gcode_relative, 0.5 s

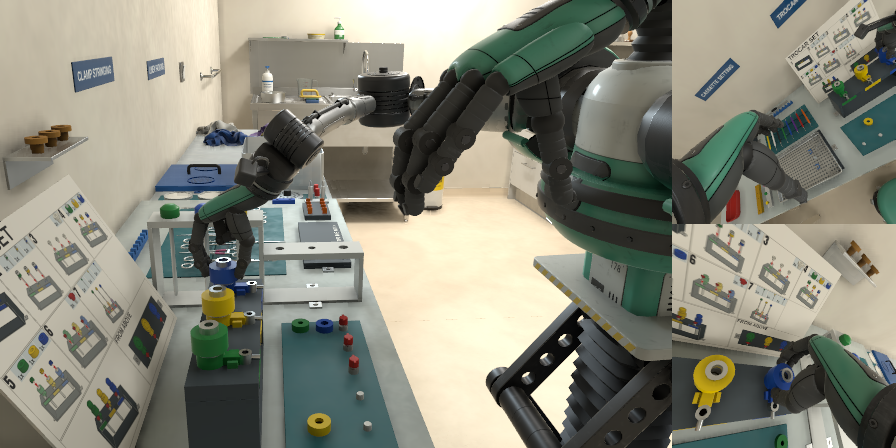R 552 -113 156, 0 1 -100, 91 -42 0, 34, tips 14 22 124, 25 70 125, 7 72 125, -10 41 57, -22 41 51. L 324 275 378, 0 0 -100, -100 0 0, 96, tips 15 12 123, 21 -106 124, 4 -106 125, -13 -107 122, -28 -104 102. Base. Camera 476 653 483, -11 -94 -32, -99 11 2

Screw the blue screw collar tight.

T1 G91 G1 X-0.1 Y0.3 Z-0.1 A0.0 B0.0 C-45.1 S16.5
T1 M100 (thumb) 4.5 12.3 -5.5
T1 M100 (index) -1.0 -4.5 -1.7
T1 M100 (middle) -0.8 -6.2 -2.8
T1 M100 (ring) -0.2 1.6 -1.0
